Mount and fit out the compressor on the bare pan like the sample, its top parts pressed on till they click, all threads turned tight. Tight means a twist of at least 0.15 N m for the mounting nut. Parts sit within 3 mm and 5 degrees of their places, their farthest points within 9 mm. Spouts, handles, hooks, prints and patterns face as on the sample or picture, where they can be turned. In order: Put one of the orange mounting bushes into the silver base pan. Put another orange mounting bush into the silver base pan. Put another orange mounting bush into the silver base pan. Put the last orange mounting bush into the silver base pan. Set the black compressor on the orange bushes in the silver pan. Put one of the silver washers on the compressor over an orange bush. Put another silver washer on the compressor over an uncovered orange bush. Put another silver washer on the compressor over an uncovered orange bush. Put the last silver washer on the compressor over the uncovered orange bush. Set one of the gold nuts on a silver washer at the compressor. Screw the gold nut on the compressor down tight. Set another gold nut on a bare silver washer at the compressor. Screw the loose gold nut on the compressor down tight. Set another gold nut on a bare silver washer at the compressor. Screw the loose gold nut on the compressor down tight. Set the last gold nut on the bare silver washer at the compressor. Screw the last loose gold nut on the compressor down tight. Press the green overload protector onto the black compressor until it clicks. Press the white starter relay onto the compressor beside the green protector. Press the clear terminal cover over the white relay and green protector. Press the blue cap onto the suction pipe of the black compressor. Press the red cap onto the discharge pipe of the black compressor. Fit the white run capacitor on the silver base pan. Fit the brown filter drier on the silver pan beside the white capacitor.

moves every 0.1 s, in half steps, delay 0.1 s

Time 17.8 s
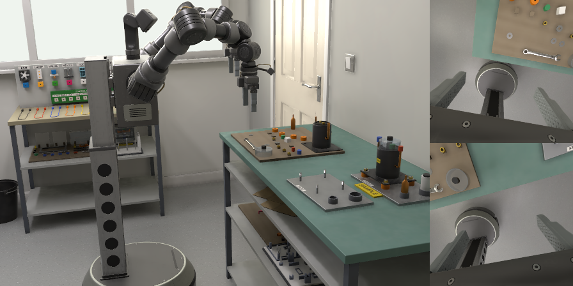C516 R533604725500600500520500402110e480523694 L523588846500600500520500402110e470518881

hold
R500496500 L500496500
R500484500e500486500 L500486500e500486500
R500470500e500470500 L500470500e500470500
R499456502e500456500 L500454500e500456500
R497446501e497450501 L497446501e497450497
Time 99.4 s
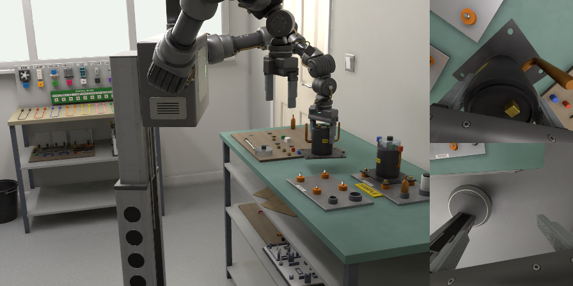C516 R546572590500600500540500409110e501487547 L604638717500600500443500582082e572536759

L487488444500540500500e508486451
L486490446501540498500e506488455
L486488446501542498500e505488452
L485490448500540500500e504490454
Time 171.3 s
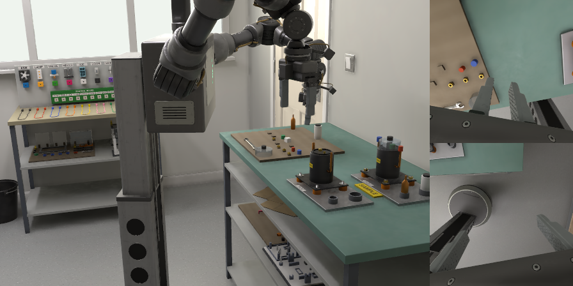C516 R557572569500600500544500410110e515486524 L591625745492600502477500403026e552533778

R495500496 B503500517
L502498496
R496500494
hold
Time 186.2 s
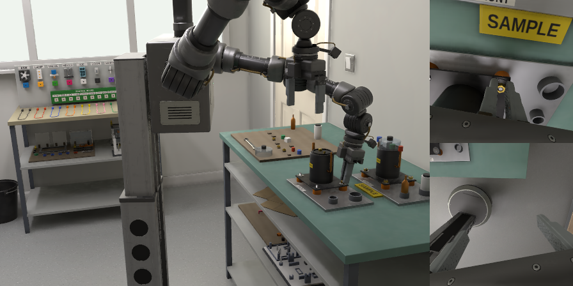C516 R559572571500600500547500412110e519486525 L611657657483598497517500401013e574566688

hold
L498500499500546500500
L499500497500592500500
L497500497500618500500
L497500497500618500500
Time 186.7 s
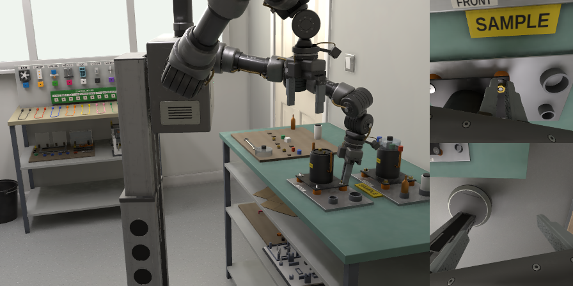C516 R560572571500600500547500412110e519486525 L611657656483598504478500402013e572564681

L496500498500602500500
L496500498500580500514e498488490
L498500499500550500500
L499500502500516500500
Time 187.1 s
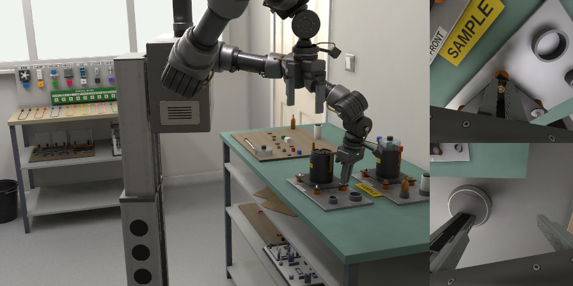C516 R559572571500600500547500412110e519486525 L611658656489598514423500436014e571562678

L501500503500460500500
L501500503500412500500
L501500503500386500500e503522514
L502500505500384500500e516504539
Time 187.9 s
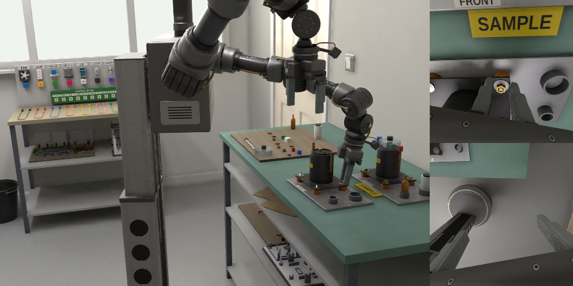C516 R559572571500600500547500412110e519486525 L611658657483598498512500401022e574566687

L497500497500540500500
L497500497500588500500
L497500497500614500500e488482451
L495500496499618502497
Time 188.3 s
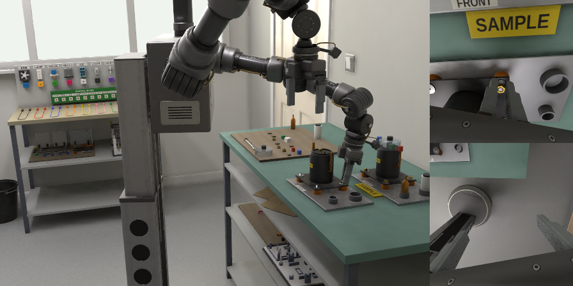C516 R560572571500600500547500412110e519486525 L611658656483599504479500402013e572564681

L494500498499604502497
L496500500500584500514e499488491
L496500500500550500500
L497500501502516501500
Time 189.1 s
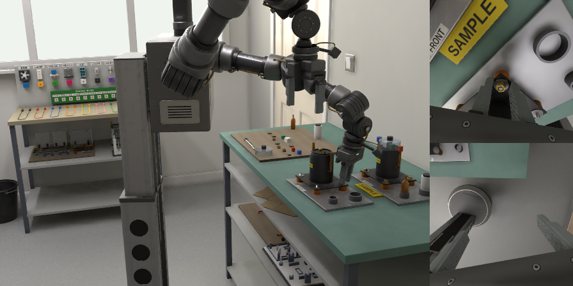C516 R559572571500600500547500412110e519486525 L611657656485598509449500414027e571565679

L500500504500398500500
L500500504500418500483
L501498503500450500500
L499500502500486500500
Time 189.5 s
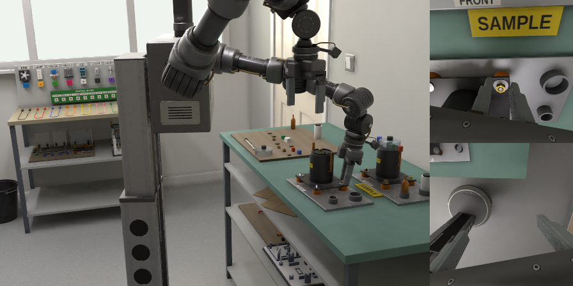C516 R559572571500600500547500412110e519486525 L611658657483598498512501401024e573567686

L499500497500540500500e494492478
L499500497500588500500
L497500497500616500500
L497500497500618500497
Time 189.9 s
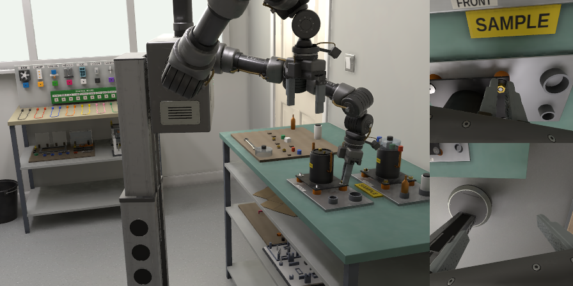C516 R559572571500600500547500412110e519486525 L611658656483598504479500402013e571565680

L496500498499604502506
L496500498499580502514
L497500501500548500500
L497500501500514500500
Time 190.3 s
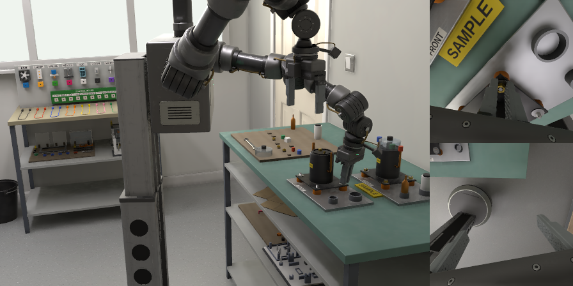C516 R559572571500600500547500412110e519486525 L611658656489598513423500436013e571561678

L501500503500460500500
L501500503500414500500
L502500505500388500500e502530512
L502500505500384500500e510514533
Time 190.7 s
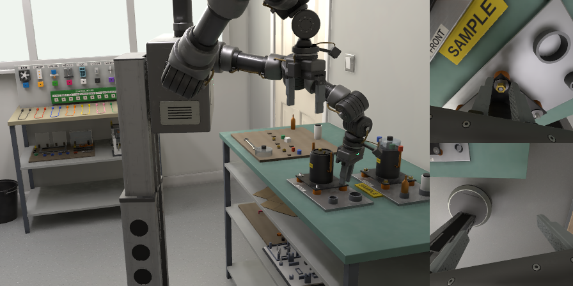C516 R559572571500600500547500412110e519486525 L611658656485598509449500414027e571565679

L502500505500398500500e515504546
L500500504500418500483
L499498502500450500500
L500498500500478500500
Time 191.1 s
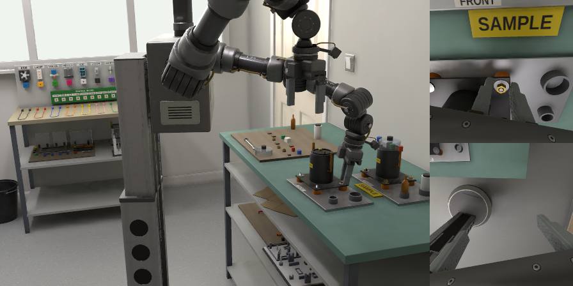C516 R559572571500600500547500412110e519486525 L611658657483598498512500401016e574566687

L499498502
hold
L499498502500502500497
L499498502500500500497
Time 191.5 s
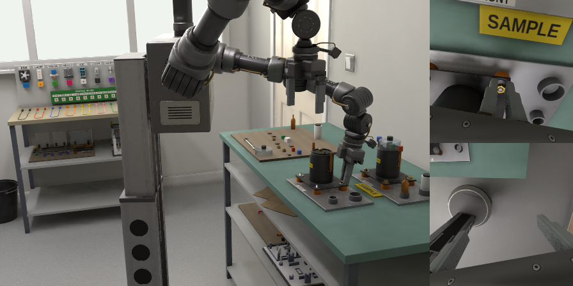C516 R559572571500600500547500412110e519486525 L611658657483599497517500401013e574566688

L499498502500500500506
hold
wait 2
L498498499500546500500
L499498497500592500500e486488446
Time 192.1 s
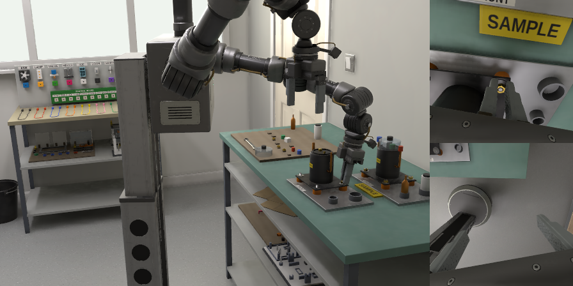C516 R559572571500600500547500412110e519486525 L611658657483599497515500401013e573566686

L497498497500618500500
L497498497502616501500
L496498498500602500500
L496498498500582500514e500486489
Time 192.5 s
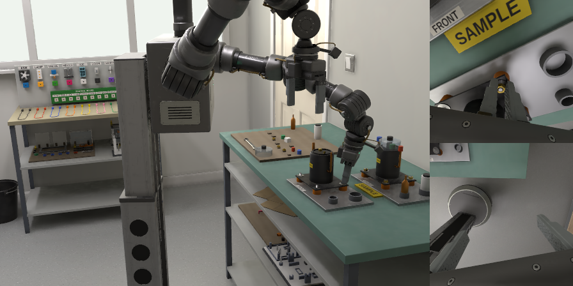C516 R559572570500600500547500412110e519486525 L611658656486598511442500419013e571562678

L497498501500550500500
L497498501500514500500
L501500503500460500500
L501500503500412500500
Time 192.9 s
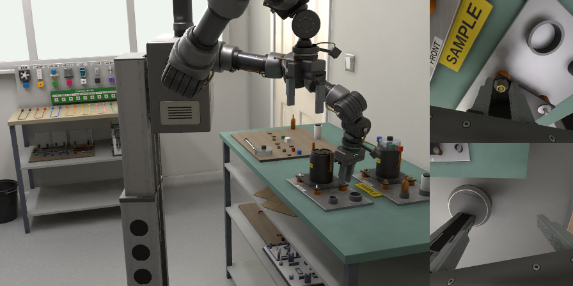C516 R559572571500600500547500412110e519486525 L611658656489598514423500436027e571562679

L501500503500386500500e502528510
L502500505500384500500e512512533
L502502505500400500500e516502544
L500500504499420502483
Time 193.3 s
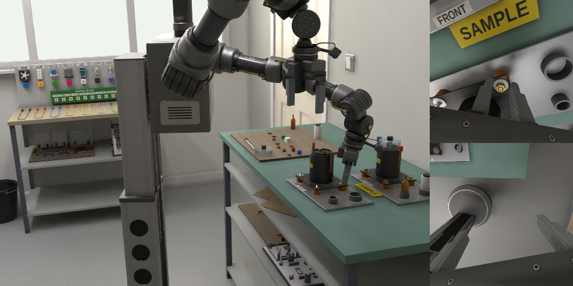C516 R559572571500600500547500412110e519486525 L611658657483599503487501401027e573566684

L499498502500450500500
L500498500500484500500
L498500499500540500500
L499500497500588500500
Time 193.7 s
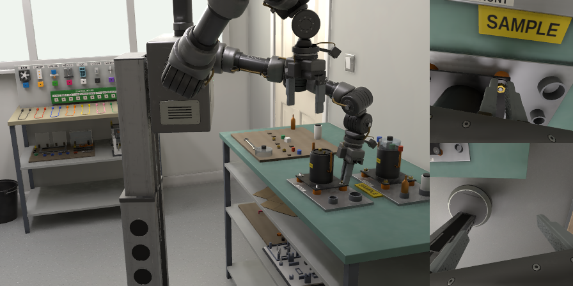C516 R559572571500600500547500412110e519486525 L611658657483598498513500401013e573566686

L497500497500616500500
L497500497500620500497
L496500498500602500497
L496500498500580500513
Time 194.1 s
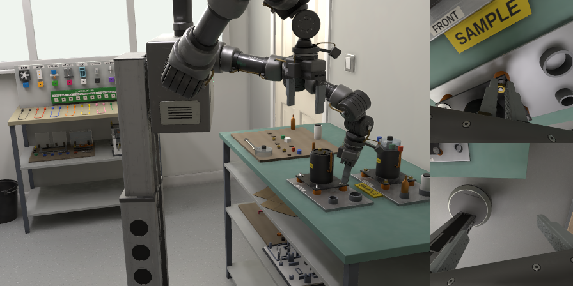C516 R559572570500600500547500412110e519486525 L611658656486598510442500419013e571562678

L498500499500550500500e500494496
L497500501499516502500
L499500502500460500500
L503500503500412500500
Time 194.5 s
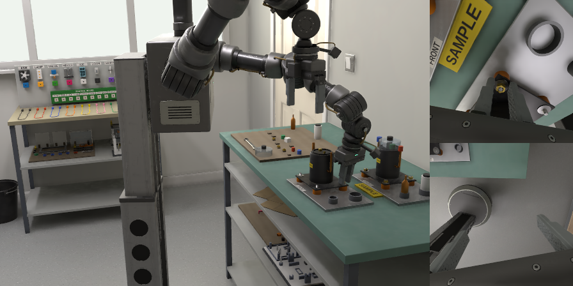C516 R559572571500600500547500412110e519486525 L611658656489598513422500437026e571562678

L502500505500384500500e503526514
L502500505500384500500e513514532
L502500505502398501500
L500500504500420500483
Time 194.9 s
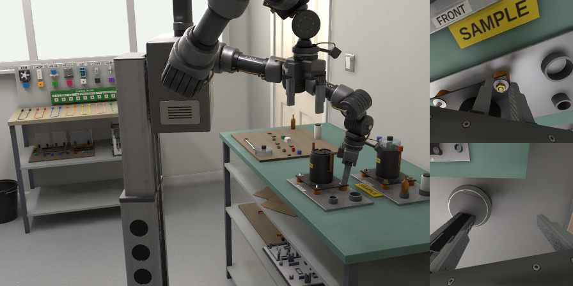C516 R559572571500600500547500412110e519486525 L611658657483599503486500401026e572567682

L499498502500450500500
L499498502500486500500
L499500497500540500500e493492475
L499500497500588500500
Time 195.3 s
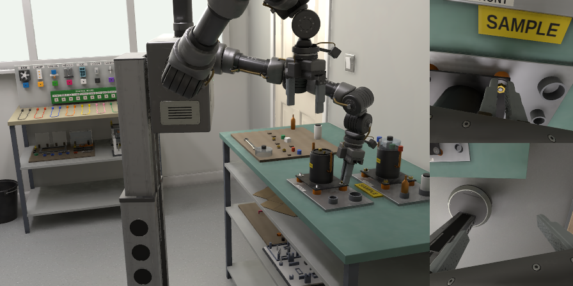C516 R559572571500600500547500412110e519486525 L611658657483598498513500401013e573567685

L497500497500616500500
L497500497500618500500
L496500498500602500500
L496500498500580500514
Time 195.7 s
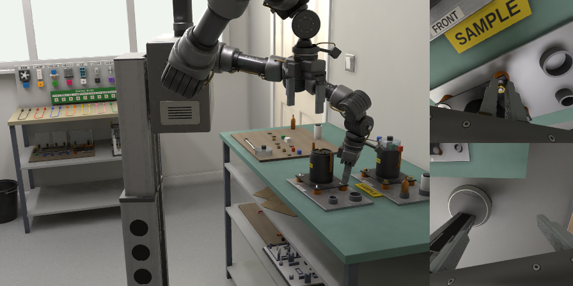C516 R559572570500600500547500412110e519486525 L611658656486598510442500419013e571563678

L497500501500550500500
L497500501500514500500
L501500503500460500500
L501500503500412500500
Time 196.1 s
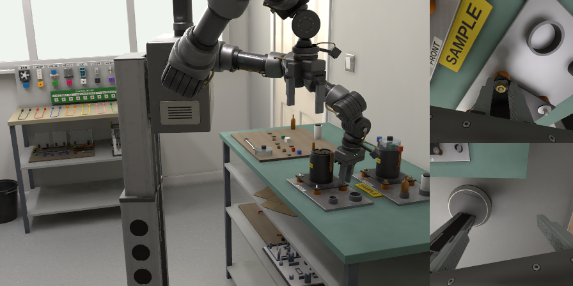C516 R559572571500600500547500412110e519486525 L611658656489599514422500437027e571562679

L502500505500386500500e501532509
L502500505502384501500e507514529
L500500504500398500500
L500498504500418500483
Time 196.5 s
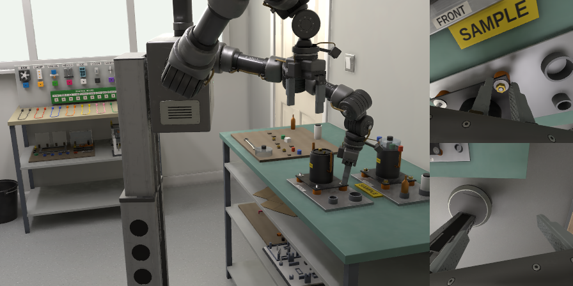C516 R559572571500600500547500412110e518486525 L611658657483598503487501401027e573566684

L501496503500450500500
L499500502499478502500
L499500502
L499500502500500500500
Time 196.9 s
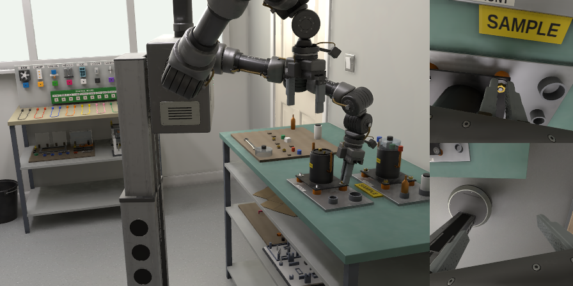C516 R559572571500600500547500412110e518486525 L611658657482598497517500401013e574566688

L499500502500500500497
L499500502500500500497
L499500502500500500497
L499500502500500500506
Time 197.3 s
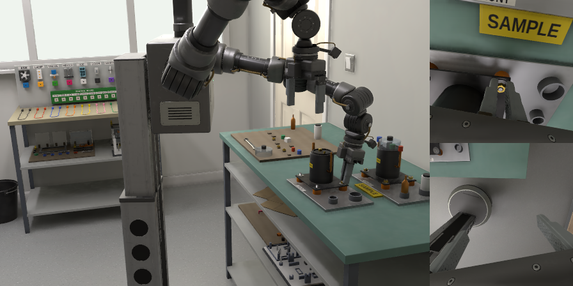C516 R559572571500600500547500412110e518486525 L611658657482598497518500402013e574566688

hold
hold
L498500499500546500500
L499500497500592500500e485482448
L497500497501620498500
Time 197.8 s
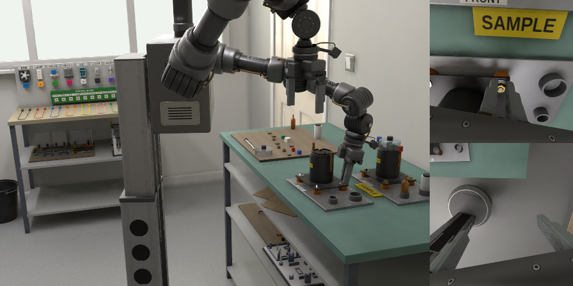C516 R560572571500600500547500412110e519486525 L611658657482598502489499401013e573565683

L497500497501618498500
L496500498500602500500e495488476
L496500498499580502514
L498500499499550502500
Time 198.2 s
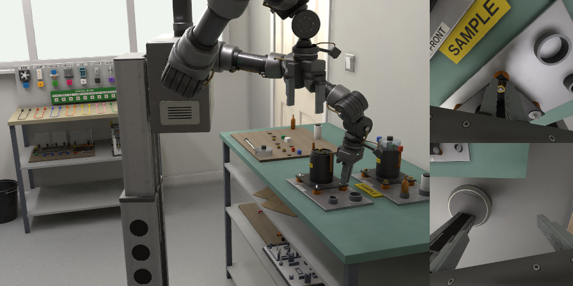C516 R559572571500600500547500412110e519486525 L611658656488599513426500432013e571561678

L499500502500514500500
L501500503500460500500
L501500503500414500500
L501500503502386501500e496530509
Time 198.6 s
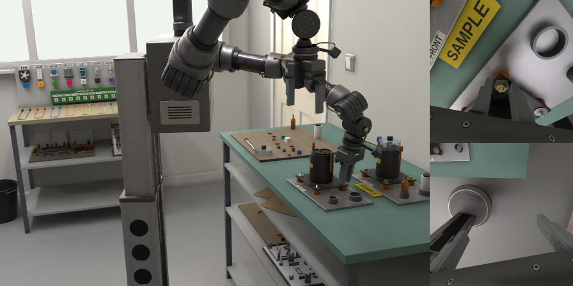C516 R559572571500600500547500412110e519486525 L611658656486599510440500420027e571563679

L502500505502382501500e507514529
L500500504500398500500
L500500504500418500483
L498500504500452500500
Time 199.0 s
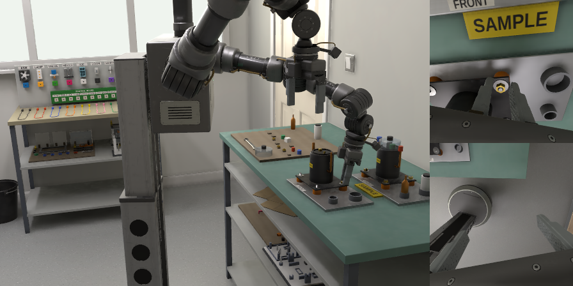C516 R559572571500600500547500412110e519486525 L611658657482598499508500400027e573566686

L500498500500486500500
L499498497500540500500
L499500497500588500500
L497498497500614500500e488478456
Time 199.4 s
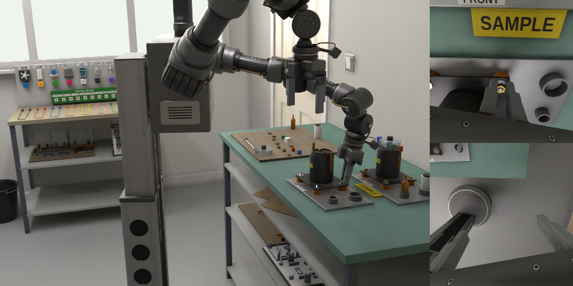C516 R560572571500600500547500412110e519486525 L611658657483598502488500401013e572566682

L497498497500616500497
L496498498500604500497e499478482
L496498498500580500513
L498498499500548500500e497500497
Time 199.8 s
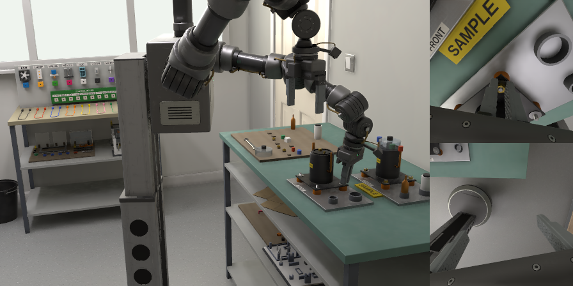C516 R559572571500600500547500412110e519486525 L611658656489598513426500433013e571561678

L497500501500514500500
L499500502499460502500
L501500503499414502500e494526498
L503500503500388500500e503518514
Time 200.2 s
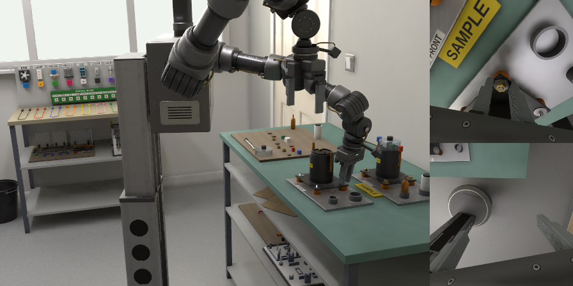C516 R559572571500600500547500412110e519486525 L611658656486598510440500420026e570565678

L502500505502384501500e512502538
L501500507502396501500
L500500504500418500483
L499498502500450500500
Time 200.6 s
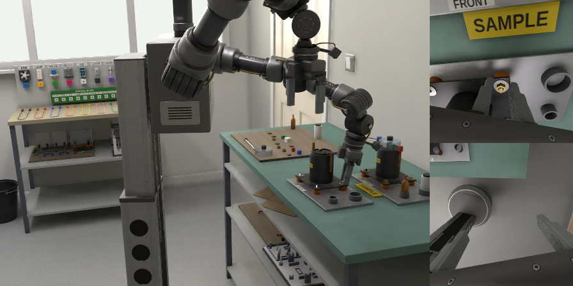C516 R559572571500600500547500412110e519486525 L611658657482598499507501400026e573566685

L500498500500484500500
L499500497500540500500
L498500495498588499500
L499500493500614500500
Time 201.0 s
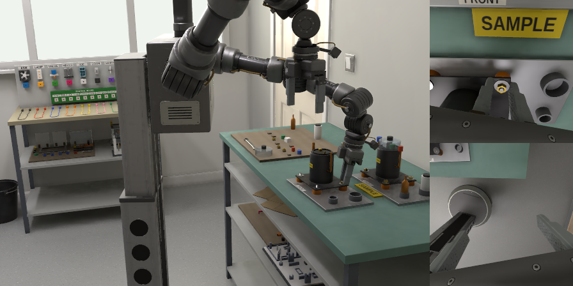C516 R559572571500600500547500412110e519486525 L611658657482598502488500401014e572566683

L499498497500616500500
L499498497500602500500
L499498497498582499514e501482498
L498498499500548500500
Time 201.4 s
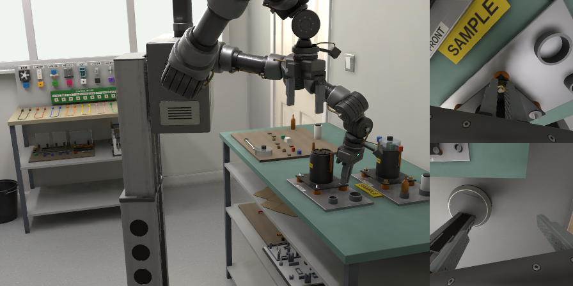C516 R559572571500600500547500412110e519486525 L611658656488598513426500432013e571562678

L500498500500514500500
L500500500500460500500
L501500503500414500500
L502502505500386500500e504522517
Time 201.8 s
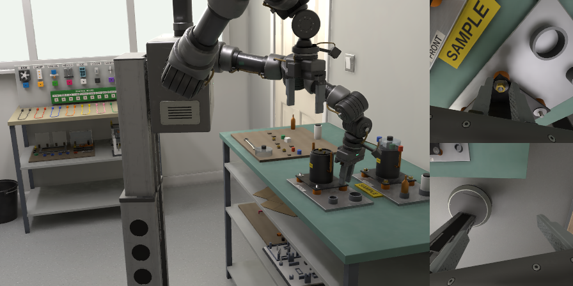C516 R559572571500600500547500412110e519486525 L611658656486598511440500420027e570565677

L501500507500382500500
L501500507500398500500e517502551
L500500504500420500483
L499498502500452500500
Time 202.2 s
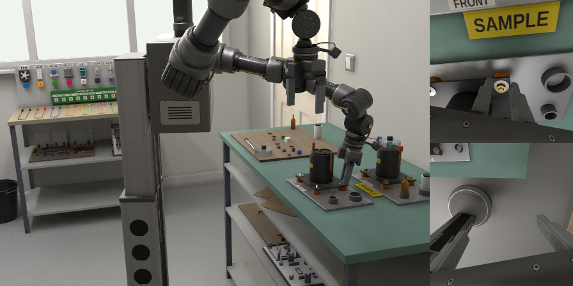C516 R559572571500600500547500412110e519486525 L611658657483598499507500400027e573566686

L498498499500478500500
L498498499500494500500
hold
hold
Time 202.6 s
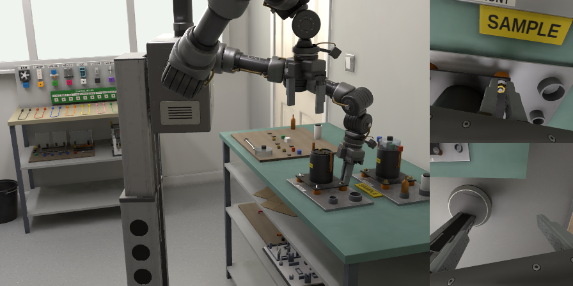C516 R559572571500600500547500412110e519486525 L611658657483598497518500402013e574566688

L499500502500502500497
L499500502500502500506
hold
hold
L498500499500546500500e495492472
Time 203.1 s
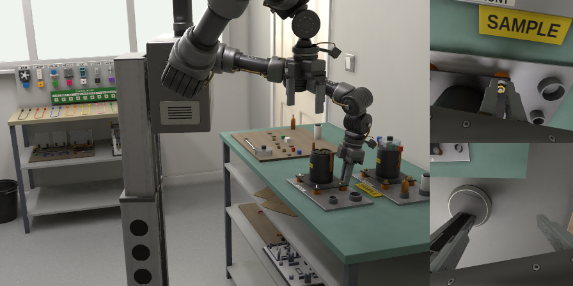C516 R559572571500600500547500412110e519486525 L611658657483598497517500401013e574566688

L499500497500590500500
L497500497500618500500
L497500497502616501500
L496500498500602500500
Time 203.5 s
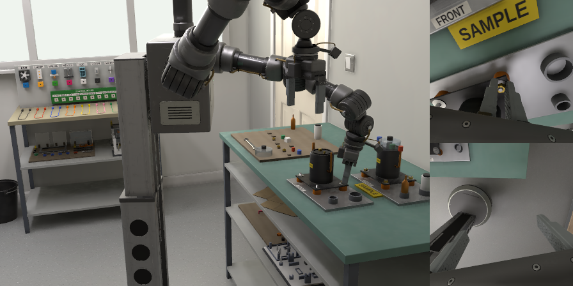C516 R559572570500600500547500412110e519486525 L611658656485598509450500413013e571563679

L496500498500582500514e498488490
L497500501500550500500
L498500499500516500500
L502498501500460500500
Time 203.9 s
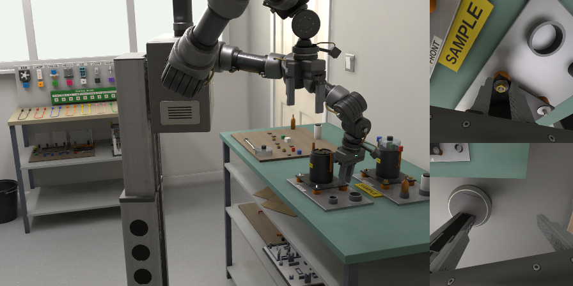C516 R559572571500600500547500412110e519486525 L611658656489598514421500439027e571562678

L502500501500412500500
L500500504500386500500e503526514
L501500507500384500500e515506541
L503500508500398500500
